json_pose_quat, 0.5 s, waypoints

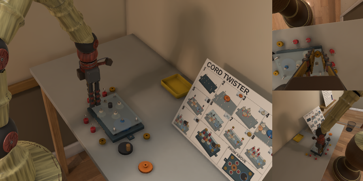R 436 314 69, 0 1 -100, 3 100 1, 24. Base. Camera 42 -740 1034, 38 67 -64, 87 -50 -1
{"arm": {"position": [0.436, 0.314, 0.069], "rotation": [0.002, 0.017, 1.000, 0.004], "gripper": 0.024}, "base": [0.000, 0.000, 0.000]}

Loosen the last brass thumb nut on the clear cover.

{"arm": {"position": [0.436, 0.313, 0.070], "rotation": [0.003, -0.157, 0.988, 0.002], "gripper": 0.039}}
